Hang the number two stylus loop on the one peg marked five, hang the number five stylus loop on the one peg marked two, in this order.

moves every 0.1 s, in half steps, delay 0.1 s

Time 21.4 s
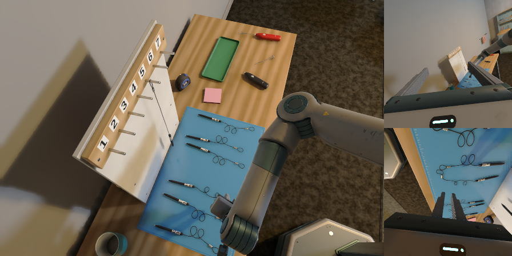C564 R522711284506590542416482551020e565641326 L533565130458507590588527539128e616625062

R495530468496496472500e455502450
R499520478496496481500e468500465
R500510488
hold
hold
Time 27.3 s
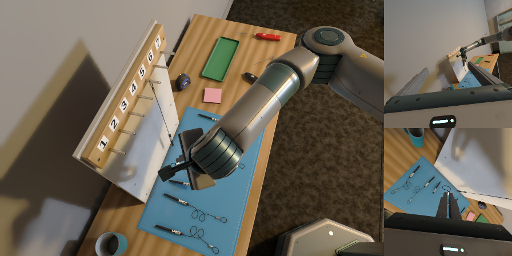C564 R484659303465591523480469593006e569603346 L533565130458507590588527539128e616625062

R486382499474516538500
R487384494474516538500
R488390491472514539500
R487398489469514539500
R488408491469512539500
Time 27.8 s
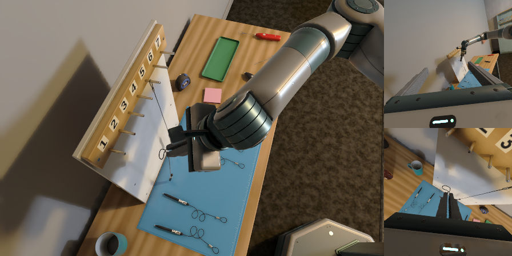C564 R480637303445582513498483599006e579590352 L533565130458507590588527539128e616625062

R487418489466510538500
R487428489465510539500
R487440489464508537500
R488448491462506538500
R486458492464504537500
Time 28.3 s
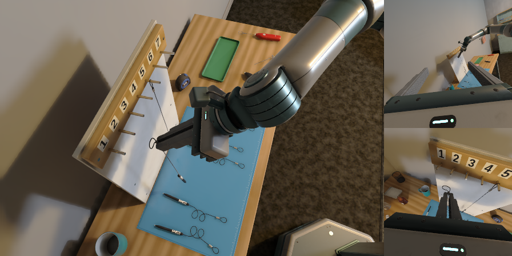C564 R476621301426567501507507599006e591576357 L533565130458507590588527539128e616625062

R487468494464504534500
R488480495470502529500
R492488498477500520500
R496494498486500512500
hold
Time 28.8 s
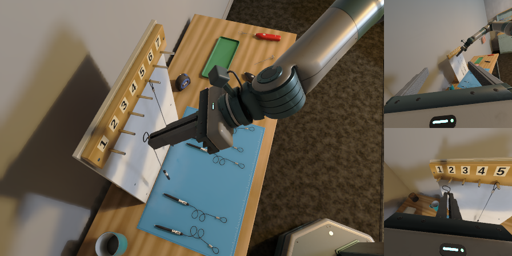C564 R473616300413549489506531595006e599571359 L533565130458507590588527539128e616625062

hold
R503498498
hold
hold
hold
